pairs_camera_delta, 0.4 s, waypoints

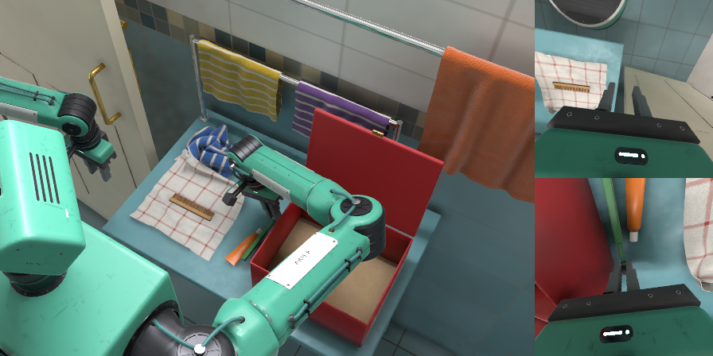R 17 90 1498, 30 69 66, -78 -23 59, 9. L -404 -14 1438, 0 58 82, -85 -43 31, 33. Base. Camera 1328, -1 -57 -82

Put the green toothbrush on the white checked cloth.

R: position x=-21 y=-22 z=-24 rotation rx=+3.8 ry=+1.4 rz=+6.7 grip=-1 | L: position x=+0 y=+0 z=+0 | base forward=+0 left=+0 turn_left=+0.0
